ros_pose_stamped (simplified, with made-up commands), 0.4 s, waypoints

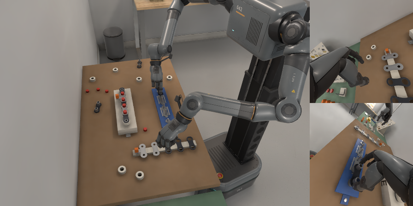R 450 -243 62, 0 -1 -100, 42 91 -1, 41, tips 16 7 124, 27 85 125, 6 45 63, -14 43 56. L 622 200 154, 0 0 -100, -99 -17 0, 30, tips 17 -14 124, 26 -78 125, 6 -44 75, -13 -40 67. Base. Camera 938 768 1012, -30 -66 -69, -90 43 -2
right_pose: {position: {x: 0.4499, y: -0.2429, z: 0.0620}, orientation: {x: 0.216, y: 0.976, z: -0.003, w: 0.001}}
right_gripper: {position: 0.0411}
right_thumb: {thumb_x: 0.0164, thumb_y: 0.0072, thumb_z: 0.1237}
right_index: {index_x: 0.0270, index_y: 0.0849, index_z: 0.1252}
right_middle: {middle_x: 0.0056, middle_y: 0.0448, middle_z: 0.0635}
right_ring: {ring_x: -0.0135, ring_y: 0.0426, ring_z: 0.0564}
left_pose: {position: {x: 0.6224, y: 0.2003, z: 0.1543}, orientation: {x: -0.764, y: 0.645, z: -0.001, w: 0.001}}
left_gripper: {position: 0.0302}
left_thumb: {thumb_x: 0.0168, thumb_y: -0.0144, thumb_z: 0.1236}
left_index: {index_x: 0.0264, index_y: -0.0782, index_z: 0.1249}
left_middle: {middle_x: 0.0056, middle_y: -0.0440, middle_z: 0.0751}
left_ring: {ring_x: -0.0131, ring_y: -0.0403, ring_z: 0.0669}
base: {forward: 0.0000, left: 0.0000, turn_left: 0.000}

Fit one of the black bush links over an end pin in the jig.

right_pose: {position: {x: 0.4493, y: -0.2427, z: 0.0410}, orientation: {x: 0.211, y: 0.978, z: -0.002, w: 0.003}}
right_gripper: {position: 0.0261}
right_thumb: {thumb_x: 0.0178, thumb_y: 0.0227, thumb_z: 0.1228}
right_index: {index_x: 0.0260, index_y: 0.0695, index_z: 0.1236}
right_middle: {middle_x: 0.0056, middle_y: 0.0448, middle_z: 0.0629}
right_ring: {ring_x: -0.0134, ring_y: 0.0426, ring_z: 0.0564}
left_pose: {position: {x: 0.6221, y: 0.2002, z: 0.1544}, orientation: {x: -0.764, y: 0.645, z: -0.001, w: 0.001}}
left_gripper: {position: 0.0300}
left_thumb: {thumb_x: 0.0167, thumb_y: -0.0143, thumb_z: 0.1236}
left_index: {index_x: 0.0260, index_y: -0.0793, index_z: 0.1251}
left_middle: {middle_x: 0.0056, middle_y: -0.0440, middle_z: 0.0754}
left_ring: {ring_x: -0.0131, ring_y: -0.0403, ring_z: 0.0667}
